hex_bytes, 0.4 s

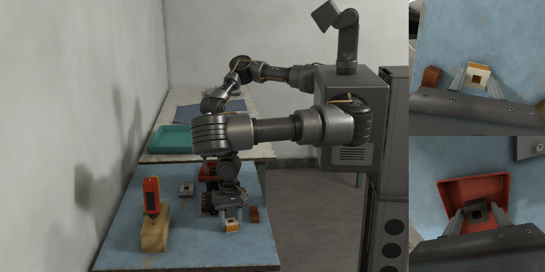R 9 726 1621, 0 100 0, -100 0 2, 62. L 53 730 1190, 0 100 0, -97 0 -23, 43. Base. Camera 749, -2 33 94, 100 5 0

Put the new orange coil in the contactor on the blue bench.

80580163E8008008007097C18084F480F7EC816B29800800800
